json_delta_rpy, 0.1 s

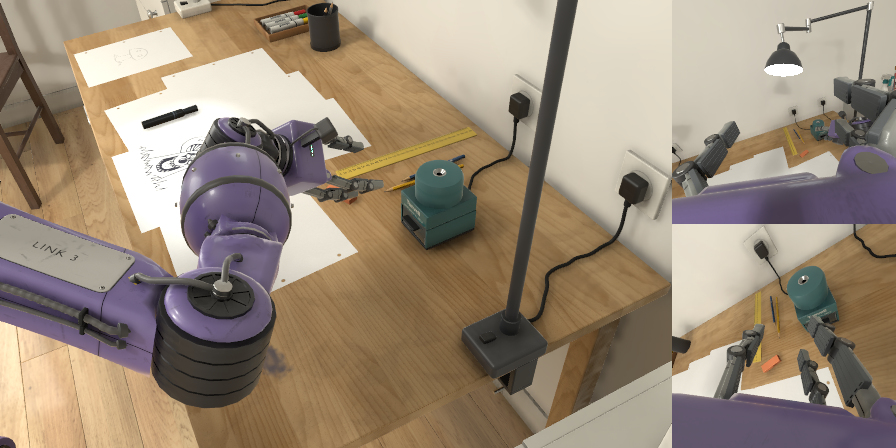R 564 -512 160, 70 -43 -57, -71 -36 -61, 58. L 508 -111 533, 51 -86 -7, -86 -51 2, 128. Camera -174 -791 768, 67 29 -68, 33 -94 -8

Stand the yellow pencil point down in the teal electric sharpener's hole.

{"right": {"position": {"x": 18.0, "y": -6.1, "z": -1.0}, "rotation": {"roll": 2.9, "pitch": 1.1, "yaw": -2.5}, "grip": 0.40}}
